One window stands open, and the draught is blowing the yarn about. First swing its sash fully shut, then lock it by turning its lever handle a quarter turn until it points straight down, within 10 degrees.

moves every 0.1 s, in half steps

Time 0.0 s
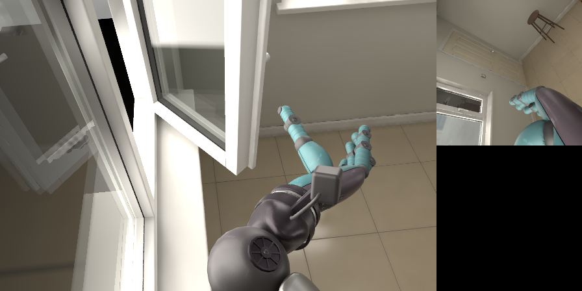C552 R533597333501503600593537498096t515488623i521606624m504606625r487607622l472604602e563610221

R501500504
R500508515500500494500
R496518534504502483500
R496536565506504466500
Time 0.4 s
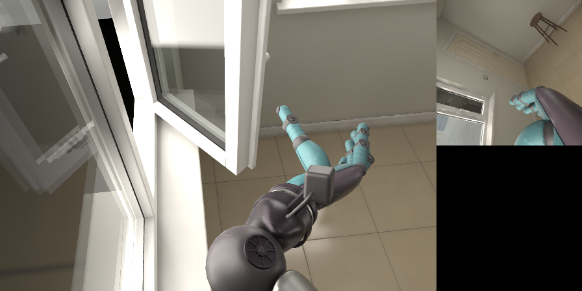C552 R532598335502502600595532498096t515488623i521606624m504606625r487607622l472604602e562610221

R494552595506504451500
R494564613505502439500
R494568621501500434500e446462578
R498568620499496434500e452462587
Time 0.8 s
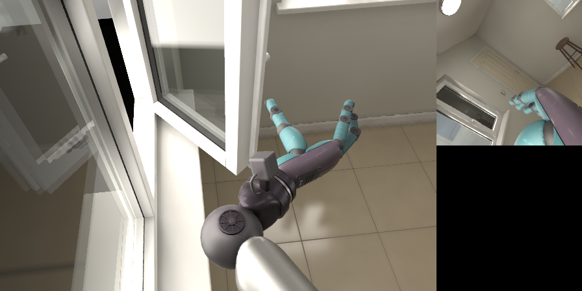C552 R531608352504499600600500496096t515488623i521606624m504606625r487607622l472604602e553605229

R502566617496494435500e461462595
R506562612495492439500e467466597
R509560605491490440500e476470597
R510556601490488445500
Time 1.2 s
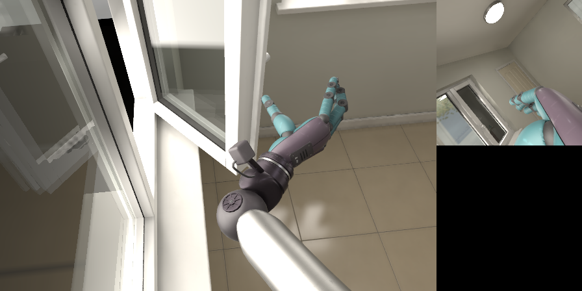C552 R532618370500501600594467501096t515488623i521606624m504606625r487607622l472604602e547599245

R510550595486488448500
R510546588486486452500
R511544584486486454500
R513542583484484455500
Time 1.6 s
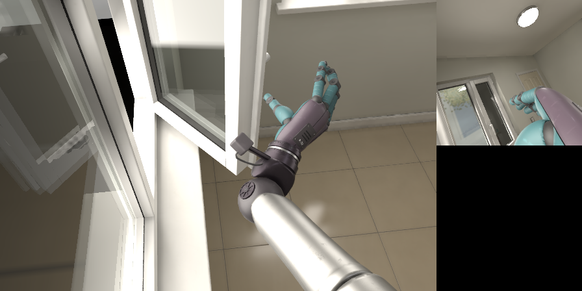C552 R533625384494509599582444511096t515488623i521606624m504606625r487607622l472604602e544597257

R513542583484482455500
R515542583482482455500
R517542582481480457500
R518540578479480460500
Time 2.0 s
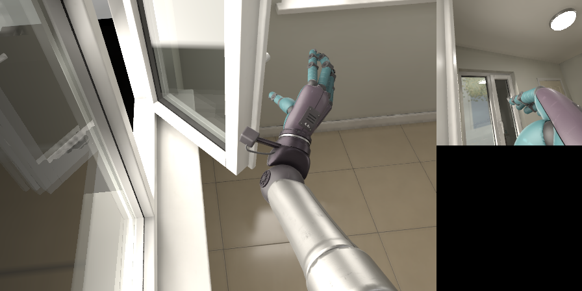C552 R534632397487521597564427524096t515488623i521606624m504606625r487607622l472604602e537598265

R517536572480480464500
R517532566481480468500
R516528560484480469500
R517526556485480473500
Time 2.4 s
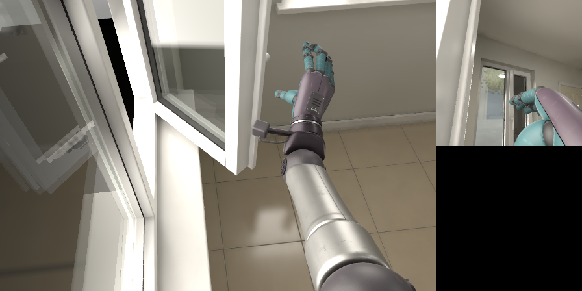C552 R536638407482533592547420538096t515488623i521606624m504606625r487607622l472604602e534599274

R516524554485480473500
R515522550486480477500
R514522548486480477500
R513520544486478479500
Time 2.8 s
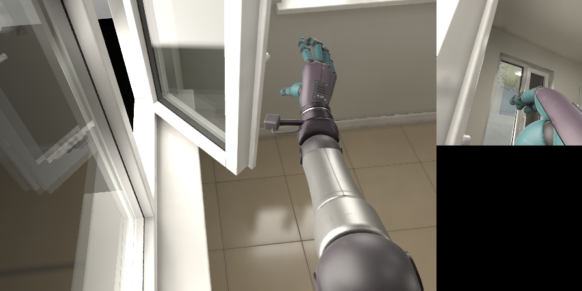C552 R538643415477543587531418549096t515488623i521606624m504606625r487607622l472604602e535599282

R513518542487478481500
R512518540487478483500
R514518538487480483500
R513516536489478482500
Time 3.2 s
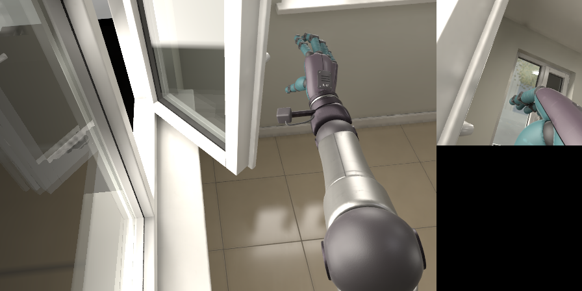C552 R540646422472552581517420557096t515488623i521606624m504606625r487607622l472604602e538599289

R511516536489478482500
R511516534490476484500
R511516534488476485500
R513516534488474487500
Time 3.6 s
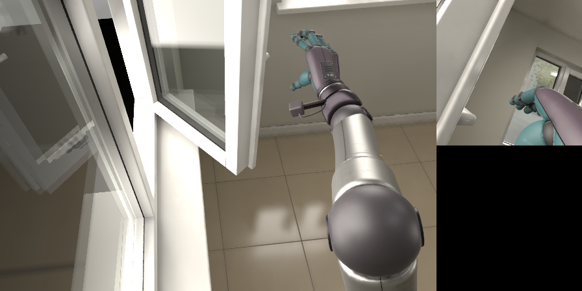C552 R541649428467559573502423563096t515488623i521606624m504606625r487607622l472604602e540600297

R513514536490472486500
R514516538490466484500
R515518542489460482500
R516520545489454482500
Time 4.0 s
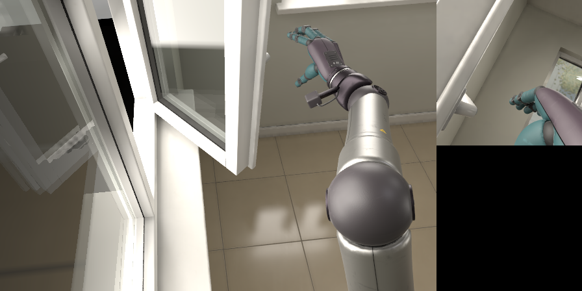C552 R543651434460566563483427566096t515488623i521606624m504606625r487607622l472604602e543603307

R518522545490448484500
R517520543492444486500
R516518539495442487500
R514516531497442490500
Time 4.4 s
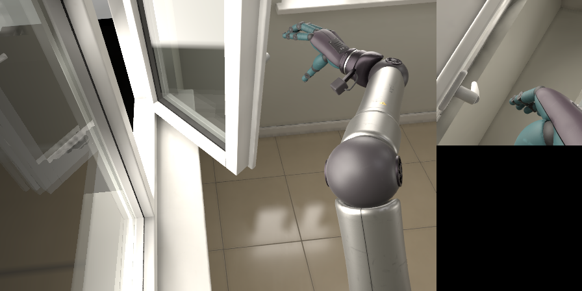C552 R545655441449573546457432560096t515488623i521606624m504606625r487607622l472604602e547612324

R513512526500442494500
R511510520505444497500
R510506516508446498500
R507506511510450499500
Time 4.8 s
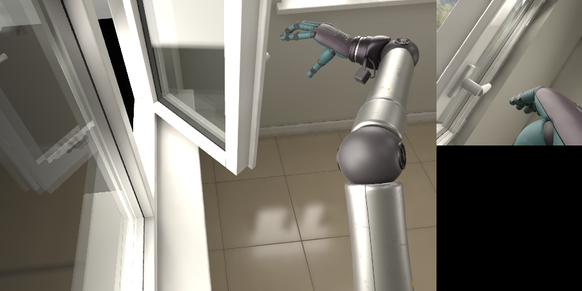C552 R546657444439573530440433542096t515488623i521606624m504606625r487607622l472604602e557625339

R504502507511452503500
R503502503512458505500
R502500499512466505500
R499498498509474504500
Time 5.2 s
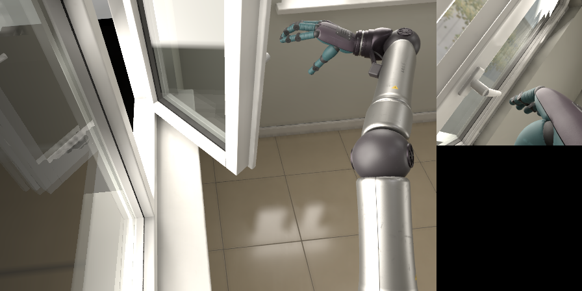C552 R547657445432571520433429524096t515488623i521606624m504606625r487607622l472604602e568638348

R499498496507482502500
R499498496505488503500
hold
hold
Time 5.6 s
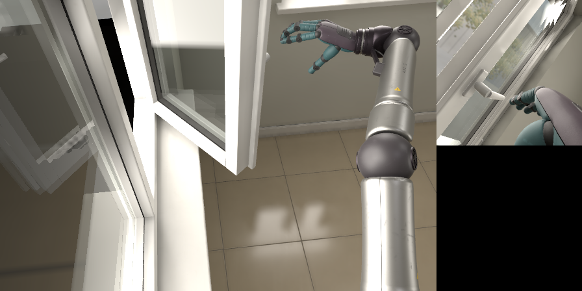C552 R547657444430570517433428517096t515488623i521606624m504606625r487607622l472604602e573644351

R497498497
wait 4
R497498497
R497498495
hold
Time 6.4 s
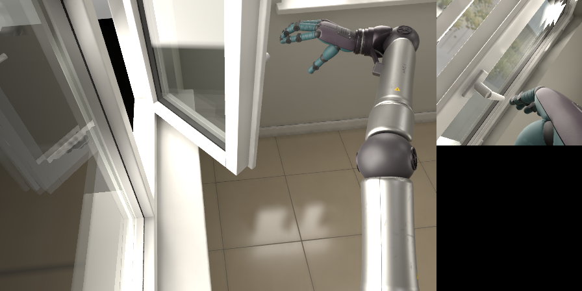C552 R546657444430569517433428517096t515488623i521606624m504606625r487607622l472604602e573644351

hold
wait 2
Rt507504501i500503499m500501500
Rt537527501i501509496m500509499r500504499
Rt558557487i503525486m500522495r499513495l497504497
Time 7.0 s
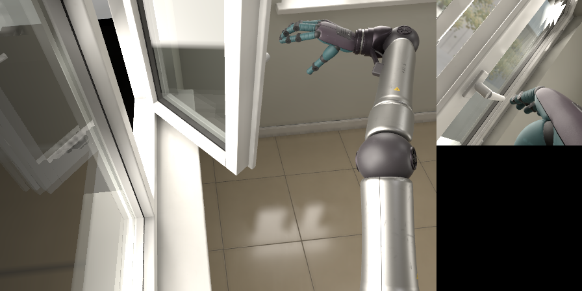C552 R546657444430569517433428517096t526494625i521609623m504609625r487607621l472604602e572643351

Rt551582467i505530479m500539482r496528485l494509493
Rt511588453i505530475m500536479r495531480l490516486
Rt486563463i503516485l491516485
Ri501508491m501509491r498512489l493513486
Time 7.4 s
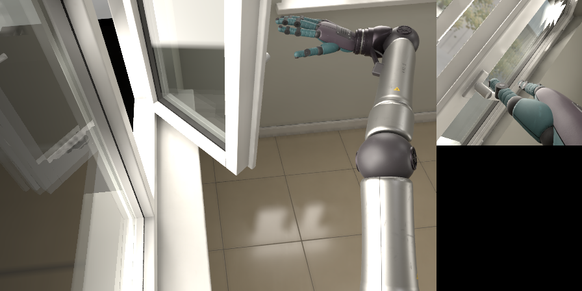C552 R546657444430569517433428517046t575582588i526638604m504648607r483638605l465614595e572643351

Rt486512493l497505493
Rt492505498i500503496
R489496488502498499500l499502497
R473494474502496499500
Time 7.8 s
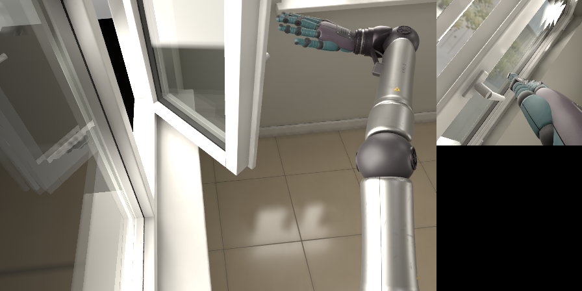C552 R546657444430569517433428517028t556603575i526641601m505653602r482645598l461620589e572643351

R454490458502492499500
R440490445500490500500t501500500
R437492440500490500500
R442496443500490500500t499500500
